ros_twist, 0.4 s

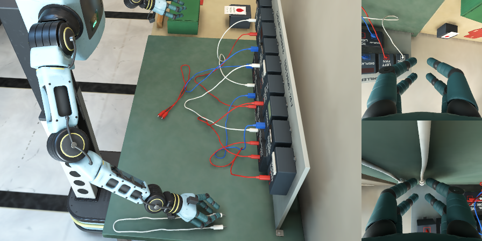R 526 -439 27, 84 10 -53, -12 99 0, 15, tips 18 -16 131, 19 16 130, -19 14 131, -19 -15 131. L 356 421 228, 87 31 -38, -34 94 1, 18, tips 18 18 131, 19 -17 131, -19 -17 131, -19 17 131. Base. Camera 465 -967 1112, -5 64 -76, 100 8 0

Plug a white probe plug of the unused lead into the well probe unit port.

right_twist: {linear: {x: 0.004, y: 0.001, z: -0.003}, angular: {x: 0.00, y: 0.00, z: 0.00}}
right_gripper: {position: 0.006}
right_thumb: {thumb_x: 0.000, thumb_y: 0.013, thumb_z: -0.004}
right_index: {index_x: 0.000, index_y: -0.020, index_z: -0.006}
right_middle: {middle_x: 0.000, middle_y: -0.019, middle_z: -0.007}
right_ring: {ring_x: 0.000, ring_y: 0.018, ring_z: -0.007}
left_twist: {linear: {x: -0.001, y: 0.000, z: 0.000}, angular: {x: 0.00, y: 0.00, z: 0.00}}
left_gripper: {position: 0.019}
left_thumb: {thumb_x: 0.000, thumb_y: 0.000, thumb_z: 0.000}
left_index: {index_x: 0.000, index_y: 0.000, index_z: 0.000}
left_middle: {middle_x: 0.000, middle_y: 0.000, middle_z: 0.000}
left_ring: {ring_x: 0.000, ring_y: 0.000, ring_z: 0.000}
cmd_vel: {linear: {x: 0.000, y: 0.000}, angular: {z: 0.000}}
